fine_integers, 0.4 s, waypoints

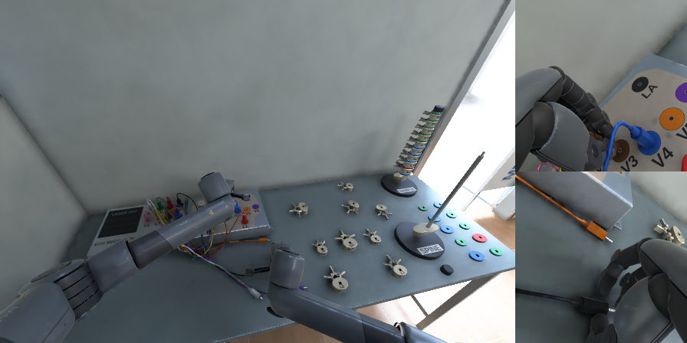R 502 -49 0, 0 -1 -100, 100 -5 0, 8, tips 17 29 108, 25 64 109, 6 44 75, -13 40 66. L 699 127 96, 11 4 -99, -99 0 -11, 3, tips 17 -37 123, 24 -54 124, 6 -59 125, -14 -43 56. Base. Camera 137 3 669, 80 2 -61, 3 -100 0
50156,-4872,-30,22733,21587,-152,813,1748,2916,10758,2548,6372,10898,560,4385,7471,-1311,4025,6635,69927,12702,9559,-21492,21461,-734,252,1691,-3734,12268,2414,-5420,12405,560,-5852,12464,-1353,-4257,5646,0,0,0

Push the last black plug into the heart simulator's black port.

50181,-4862,-313,22740,21586,-118,22,1748,3486,10752,2521,5686,10793,560,4371,7415,-1322,4002,6615,69922,12658,8177,-21443,21418,-818,0,2090,-6589,10966,2314,-3918,11759,560,-4247,11710,-1343,-4261,5638,7,0,-8
